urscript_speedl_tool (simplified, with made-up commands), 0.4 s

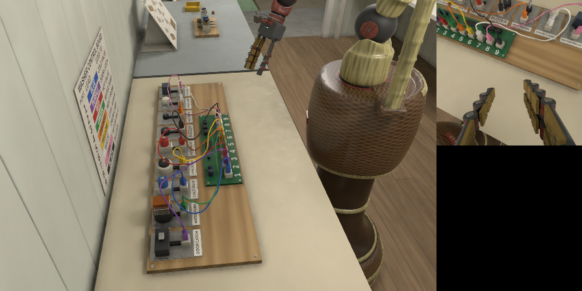R 136 631 1293, -38 88 -27, -52 4 85, 54. Base. Camera 807, -1 62 79, 100 1 0

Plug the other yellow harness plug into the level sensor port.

speedl(in_tool([-0.151, 0.191, -0.039, -0.15, -0.32, 0.25]), a=5)
rq_move(151)
set_base([0.000, 0.000, 0.000])
